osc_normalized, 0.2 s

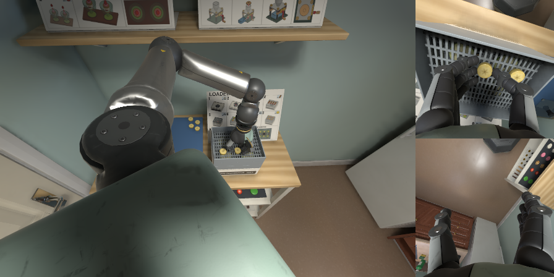R 489 -272 459, 0 0 -100, 0 100 0, 126, tips 0 -75 145, 23 74 147, 0 74 147, -23 74 147. L 433 341 168, 0 0 -100, -94 34 0, 26, tips 0 23 145, 23 -19 146, 0 -21 147, -23 -19 146. Base. Head 58 52. Camera 95 64 783, 33 52 -79, 85 -53 0

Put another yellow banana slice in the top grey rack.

[0.002, -0.002, -0.001, 0.000, 0.000, 0.000, -1.00, 0.000, 0.000, 0.000, 0.000, 0.000, 0.000, 0.000, 0.000, 0.000, 0.000, 0.000, 0.000, 0.001, -0.008, -0.013, 0.001, 0.003, 0.014, 0.62, 0.000, 0.000, 0.000, 0.000, 0.000, 0.000, 0.000, -0.010, 0.002, 0.000, 0.000, 0.000, 0.000, 0.000, 0.000, 0.000, 0.000]
